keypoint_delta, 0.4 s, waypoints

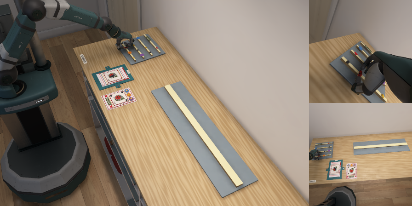R -163 1047 1413, 0 100 0, 85 0 53, 16, tips 18 25 107, 17 69 108, 6 43 74. Base. Camera 1063, 0 73 68, 100 0 0

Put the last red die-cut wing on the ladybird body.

R500500500507501504494501497t500505500i501495500m500500499 B500500500
